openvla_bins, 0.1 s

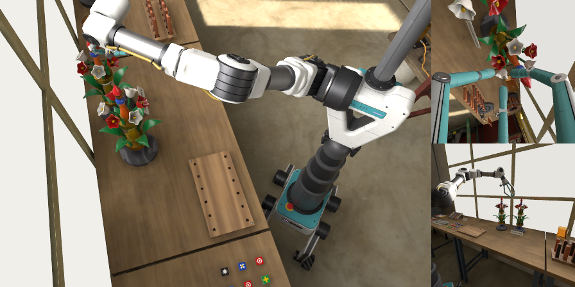R -352 -314 1141, -31 10 95, -82 -53 -22, 29, tips 0 -23 199, 18 10 198, -17 10 198. Base. Camera 1289, 1 -49 -87

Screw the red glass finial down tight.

130 134 123 130 127 102 59 128 128 128 128 128 128 128 128 128 128 128 128
